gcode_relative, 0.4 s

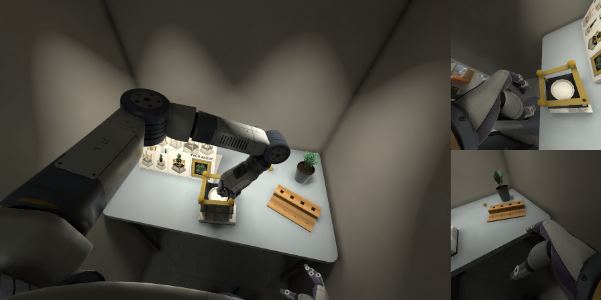R 258 -201 892, 50 50 -70, 71 -71 0, 96, tips 15 -12 123, 21 106 124, 4 106 125, -13 107 122, -28 104 102. L 443 50 1091, 0 0 -100, 48 -87 0, 35, tips 16 -22 125, 23 -72 125, 6 -72 125, -10 -40 66, -22 -39 60. Base. Camera 127 14 1650, 65 13 -75, 19 -98 0

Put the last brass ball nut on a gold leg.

T2 G91 G1 X0.0 Y0.0 Z0.0 A0.0 B0.0 C0.0 S35.5
M100 (base) 0.1 0.0 -1.3
